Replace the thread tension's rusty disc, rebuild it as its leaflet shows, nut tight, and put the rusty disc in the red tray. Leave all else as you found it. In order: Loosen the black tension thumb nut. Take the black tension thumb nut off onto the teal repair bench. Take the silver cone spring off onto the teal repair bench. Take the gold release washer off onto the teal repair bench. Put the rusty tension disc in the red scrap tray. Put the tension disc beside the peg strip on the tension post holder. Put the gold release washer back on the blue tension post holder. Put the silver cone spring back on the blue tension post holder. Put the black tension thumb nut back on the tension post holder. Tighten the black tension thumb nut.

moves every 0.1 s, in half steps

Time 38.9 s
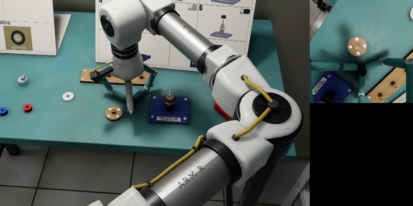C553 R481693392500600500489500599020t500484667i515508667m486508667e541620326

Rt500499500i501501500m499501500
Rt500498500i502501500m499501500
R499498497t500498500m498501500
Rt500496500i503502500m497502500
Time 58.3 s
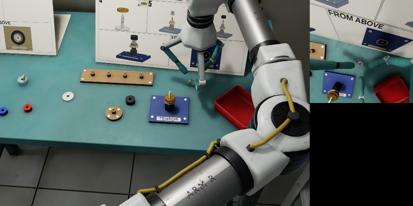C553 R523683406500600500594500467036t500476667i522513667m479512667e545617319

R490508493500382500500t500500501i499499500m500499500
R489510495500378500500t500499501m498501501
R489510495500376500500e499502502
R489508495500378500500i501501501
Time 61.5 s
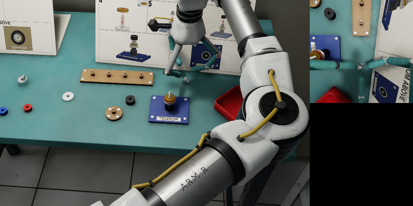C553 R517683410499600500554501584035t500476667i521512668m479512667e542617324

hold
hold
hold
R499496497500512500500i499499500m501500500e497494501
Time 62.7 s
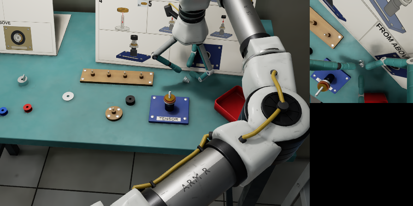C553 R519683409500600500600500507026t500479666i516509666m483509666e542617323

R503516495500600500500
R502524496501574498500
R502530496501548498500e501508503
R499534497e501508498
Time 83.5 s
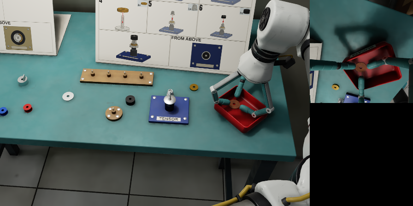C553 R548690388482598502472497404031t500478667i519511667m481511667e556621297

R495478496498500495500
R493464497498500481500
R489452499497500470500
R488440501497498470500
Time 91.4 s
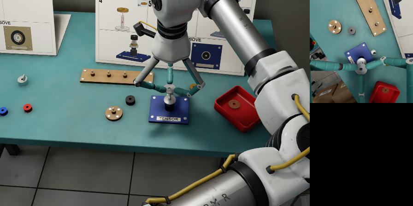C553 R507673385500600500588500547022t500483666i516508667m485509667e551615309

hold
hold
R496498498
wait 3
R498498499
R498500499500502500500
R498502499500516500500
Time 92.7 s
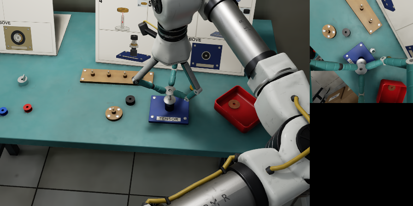C553 R507674385500600500596500528022t500483666i516508667m485509667e551616309

R496502498500548500500
R496502498502548501500i490497496m507494496
R498502499502546501500
R499508497500534500500
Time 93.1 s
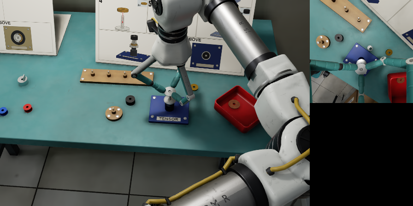C553 R507675385499600500600501501022t500483666i516509667m485509667e551616309

R497514496
R497520496
R496522498
R499520497
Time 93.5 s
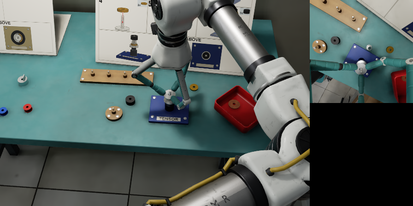C553 R507678385500600499600500493022t500483666i515509667m484509667e551617309

R498518499
R498514499
R496510498t500504498i493497497m506496497
Rt500501499i498499499m502498499
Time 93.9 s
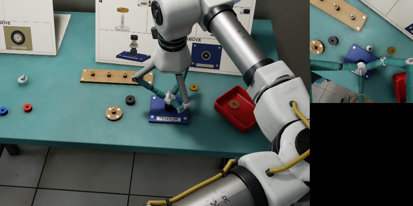C553 R507681385500600500600500493022t500483666i515509667m484509667e551618309

Rt500499500i501500500m499500500
Rt500498500i501501500m499501500
Rt500497500i502501500m498501500
Rt500495500i504502500m496502500
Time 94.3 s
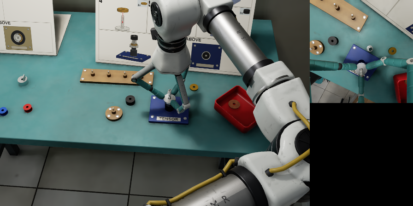C553 R507682385500600500600500493025t500481666i517510667m483509667e551618309

Rt500496501i504502500m497502500
R499496497m498502500
Rt500499501
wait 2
R499490497
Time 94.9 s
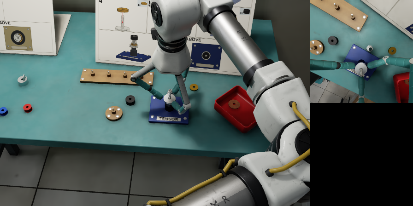C553 R507682385500600500600500493034t500477667i520511668m480512667e551618309

R499484497
R499472497
R496462498
R496452498
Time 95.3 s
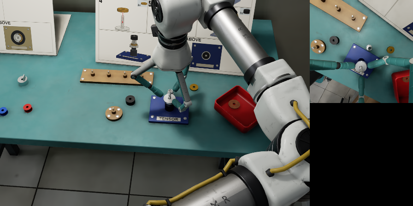C553 R507679385500600500600500493034t500477667i520511668m480512667e551617309

R498446499t500503500i497499500m502499500
R503446504t500502499i497499499m502499499e498484504
R510452511t500505498i494497498m505497498e497484505
R523468526501502498500t500501500i500499500m500499500e495488511
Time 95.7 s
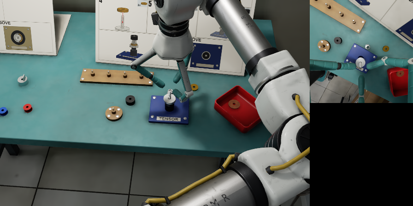C553 R508670386499600500600501493027t500480666i517510666m483510666e550615310

R536486541501504498500t500502499i498498499m502498499e490494517
R550518557t500499501i501501501m499501501e489500519
R559544566500504500500i501501501e486510524
R558576563500504500500
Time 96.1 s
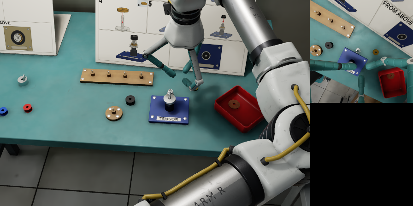C553 R515671394500600500600500491026t500481667i517510667m483510667e548614313

R554588559m500500501
R539580543503504499500
R526558528
R513532515503502499500
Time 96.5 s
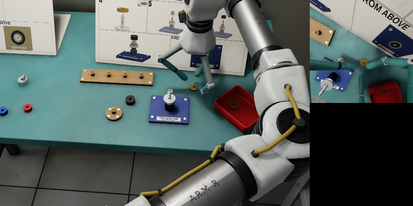C553 R523685403499600499599501489027t500480667i517510667m483510668e547618317

hold
hold
hold
hold
R499504497
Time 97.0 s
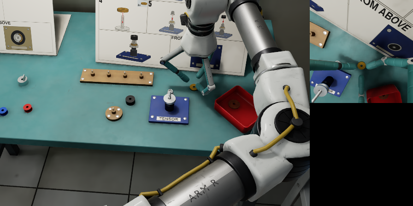C553 R523687404500600500599500488027t500480667i517510667m483510668e546619317

R499512497
R499522497
R499526497
R499522497
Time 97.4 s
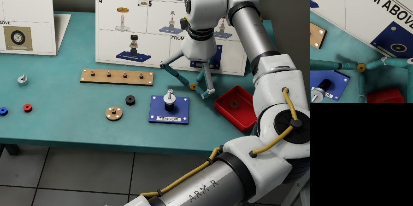C553 R524691404500600500599500488027t500480667i517510667m483510668e546620317

R499516497
hold
hold
hold
Rt500502500i498499500m503498500
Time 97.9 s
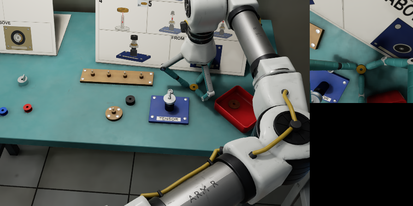C553 R524693404500600500599500488027t500480667i517510667m483510668e547621317

Rt500505500i496498500m504497500
Ri496498500m504497500
Rt500505500i496497500m505497500
Rt500500501i496497500m501500500
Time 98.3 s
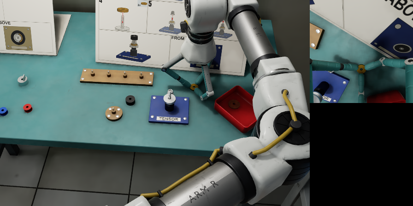C553 R524693404500600500599500488017t500486667i514508668m487507668e547621317

R496498498t500501499i498499498m502499498
Rt500503498i495498497m505498497
Ri495497496m506497496
Ri495497497m505497497
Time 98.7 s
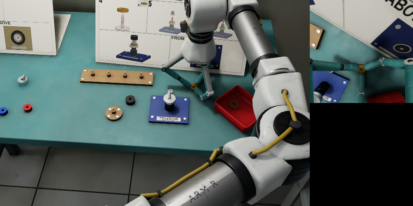C553 R524693404500600500599500488016t500486666i513507667m487507667e547621317

hold
hold
R499484497
R497468496501498498500
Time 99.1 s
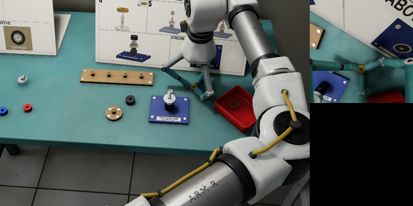C553 R524692404500600500599500488016t500486667i513507667m487507667e547621317

R494444493501492498500
R487424485500478500500
R474404472500452500500
R459394456500426500500
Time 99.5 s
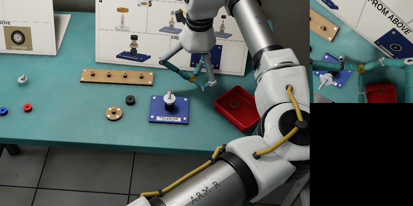C553 R521680401500600500600500504016t500486667i513507667m488507667e547618316

R446398441500404500500
R438416431498390499500e511474477
R436452430498386499500t500504497i494497497m506496497
R441484434498392499500t500505497i493497496m507496496
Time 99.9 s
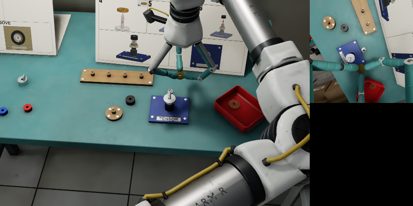C553 R512668391500600501579499561016t500486666i513507667m488507667e549613312

R454512447498414499500
R468526465497440501500
R483528481499466502500m507495496
R489524490
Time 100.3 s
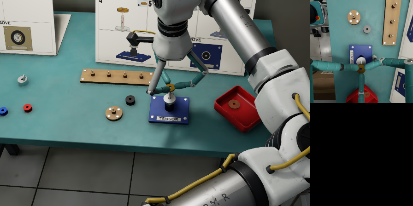C553 R507672385500600500554500584016t500486666i513507667m487507667e551615310

R495514496
hold
hold
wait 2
R498498499
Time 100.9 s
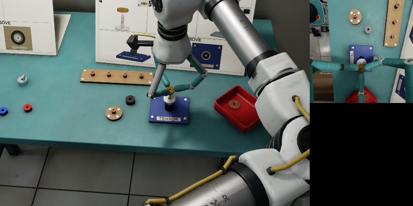C553 R507673385500600500553500585016t500486666i513507667m487507667e551615309

R500500500500502500500
R500502500500516500500
R498502499500530500500
R498502499500542500500
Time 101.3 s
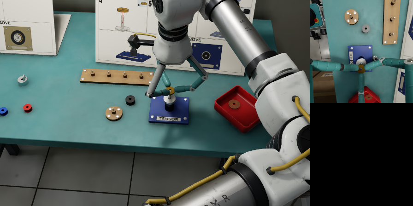C553 R507674386500600500561500579016t500486666i513507667m487507667e551616309

R499502497500548500500
R499502497501548498500
R499502497501550498500
R497502496500548500500
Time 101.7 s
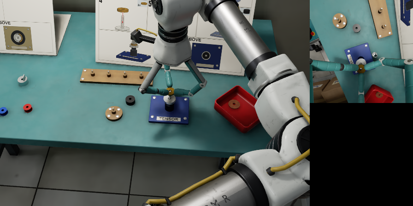C553 R507675385500600500581500559016t500486666i513507667m487507667e551616309

R497504496500546500500
R497508496500532500500
R499512497500518500500
R499516497
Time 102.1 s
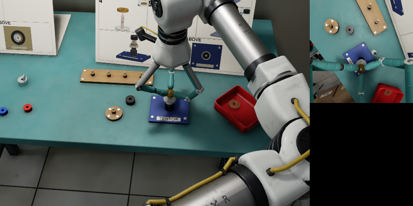C553 R507677385500600500590500544016t500486666i513507667m487507667e551617309

R499518497
R499518497
R496516498
R496512498
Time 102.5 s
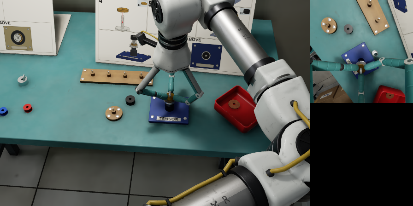C553 R507680385500600500590500543016t500486666i513507667m487507667e551618309

R496508498t500504498i494498498m506496497
Rt500501499i498499499m502499499
Rt500499500i501500500m499500500
R499498497t500498500i501501500m499501500
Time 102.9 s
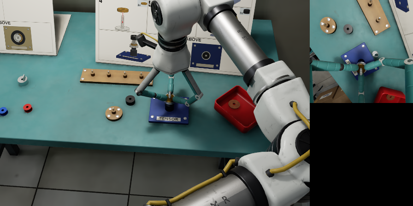C553 R507681385500600500590500544017t500486666i513507667m487507667e551618309

Rt500497500i502501500m498501500
Rt500497500i503502500m497502500
Rt500497500
Rt500498501i502501500m498501500
Ri501501500
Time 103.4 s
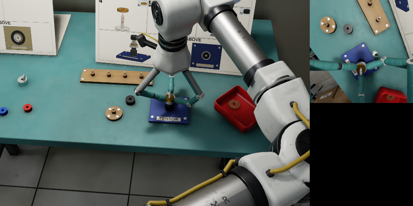C553 R507681385500600500590500544026t500481667i517510667m483509667e551618308

Rt500499501m499501500
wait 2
R498486504
R498478514
R499476539e486490529
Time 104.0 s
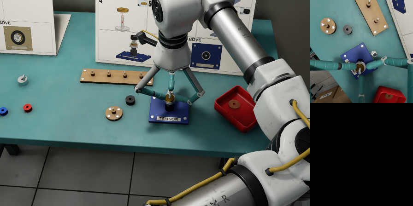C553 R507679387500600500590500544027t500481667i517510667m483510667e551618309

R500486560t500502500i498499500m502499500e477492544
R501508567t500502499i498499499m502498499e471496551
R501526558t500502500i499499500m501499500
R499540535t500502499i498499499m502499499
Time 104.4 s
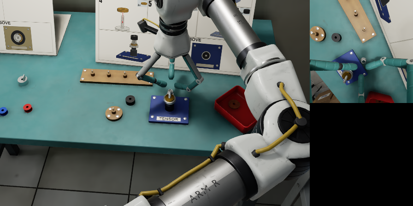C553 R508681397500600499590501544022t500483667i516509667m484509667e547617317

R499542517t500504498i495497498m505498498
R498530508t500499501i500500501m500500501
hold
hold
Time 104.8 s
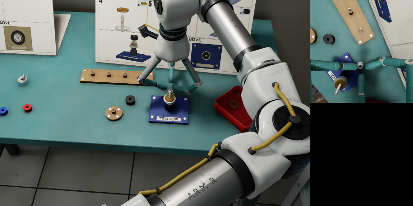C553 R508686399500600500590500544021t500483668i515508667m485508667e546618318

R497498496
hold
hold
R497504496t500502499i498499499m502499499
R497514496t500504498i495497498m505497498
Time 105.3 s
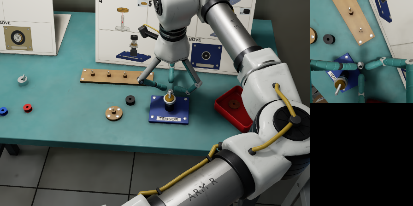C553 R508686399500600500590500544021t500483667i515508667m485508667e546618318

R497524496t500501499i499499499m501499499
R499526497t500500501i501501501m499501501
R498522499m498501501
R498516499
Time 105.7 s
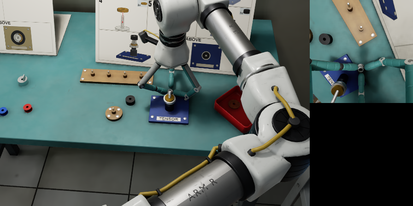C553 R508690399500600500590500544018t500484667i514508667m487508667e546620318

hold
hold
hold
Rt500505500i496497500m503498501
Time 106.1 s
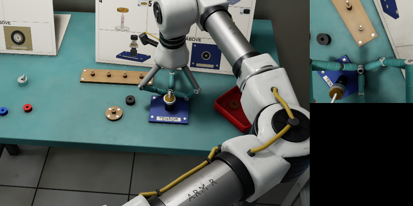C553 R508692399500600500590500544018t500485668i514508668m487508666e546620318

hold
Rt500505500i496497500m503498501
Rt500499500i495498500m499501501
Rt500502498i498499498m502499499
Rt500505497i496498497m505497498
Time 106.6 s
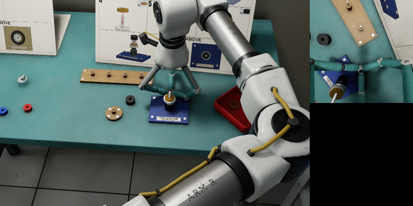C553 R508692399500600500590500544012t500488668i509505668m488507667e546620318

hold
Rt500504498
hold
hold
R499494497
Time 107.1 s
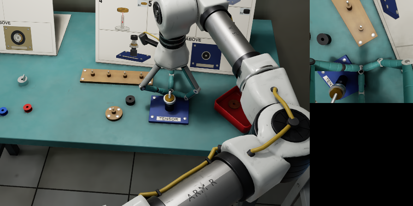C553 R508692399500600500590500544011t500489667i509505667m488507667e546620318

R499490497
R499482497
R496478498
R496480498
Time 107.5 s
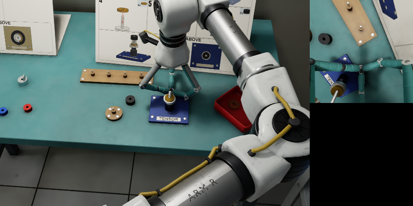C553 R508690399500600500590500544010t500490667i509505667m488507667e546620318

hold
Rt500503499m505496496
hold
hold
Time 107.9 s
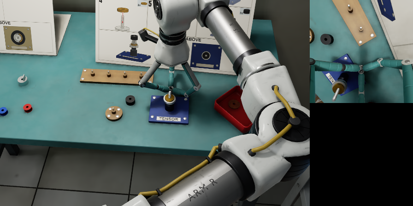C553 R508689399500600500590500544010t500489667i509505667m488507667e546619318

R499484497
R497470496
R497448496
R496432494
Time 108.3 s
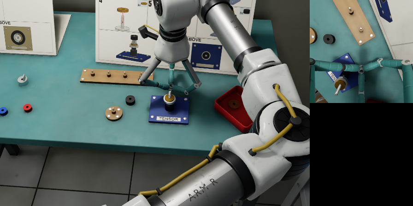C553 R508685399500600500590500544010t500489667i509505667m489507667e546618318

R496422489
R496420480
R495434464
R494452448
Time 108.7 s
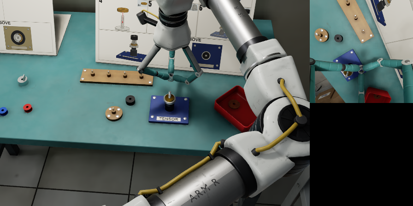C553 R507673396500600500590500544010t500489667i509505667m489507667e546615317

R493474441
R494490444
R494504457
R496512471
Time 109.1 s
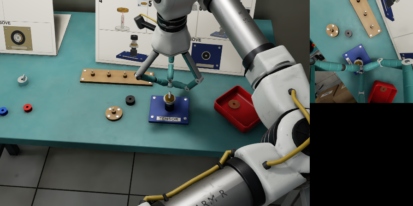C553 R506670387500600501590500544010t500489667i509505667m489507667e550615311

R497510483
hold
hold
hold
